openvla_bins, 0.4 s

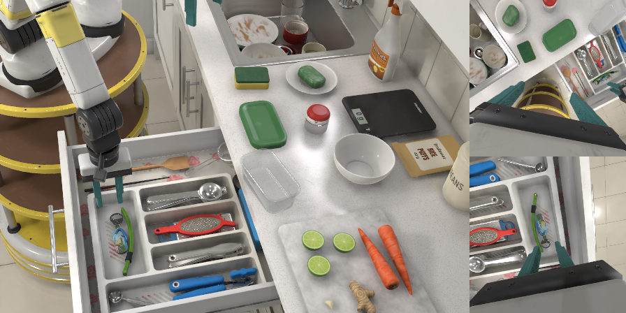R -298 100 1454, -7 69 72, -96 16 -25, 36. L -73 -360 1486, -6 69 72, -50 60 -62, 110. Camera 1254, 6 -69 -72

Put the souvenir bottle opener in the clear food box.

126 166 163 128 131 131 83 128 128 128 128 128 128 255
